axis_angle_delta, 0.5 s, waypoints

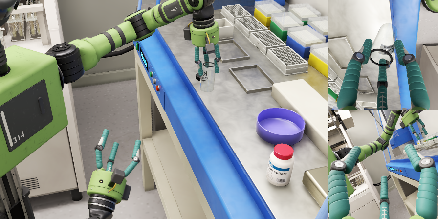R 356 74 111, -23 84 49, 97 24 4, 81. L 402 487 125, 12 5 -99, -46 -88 -10, 44. Camera 848 -537 742, -42 71 -57, 86 50 -1

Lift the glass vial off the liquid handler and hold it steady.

right position: -0.9 4.0 -8.1; rotation: 0.95 0.30 -0.09 21.5
left position: -4.7 -19.5 -1.7; rotation: -0.73 0.12 0.68 21.0; gripper: 3.4
